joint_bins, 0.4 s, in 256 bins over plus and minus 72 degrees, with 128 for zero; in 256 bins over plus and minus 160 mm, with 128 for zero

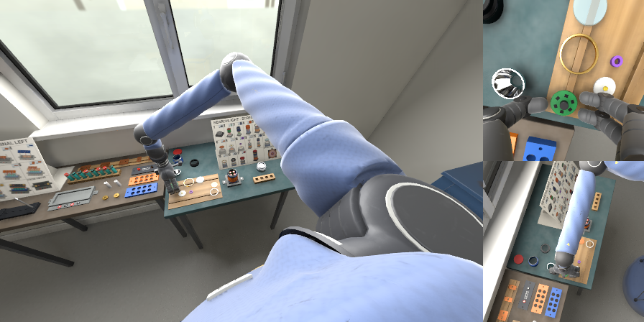R joints 95 18 -120 92 -61 4 -8, 773 -39 14, -2 0 -100, -99 15 2, 49, tips 0 -36 159, 15 34 160, -15 35 160. Torso joints 670. Head -35 46. Camera 124 -50 766, 57 -39 -72, -57 -82 0

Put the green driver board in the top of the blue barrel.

128 128 128 128 128 128 128 61 128 133 128 128 122 128 128 123 128 128 128 128
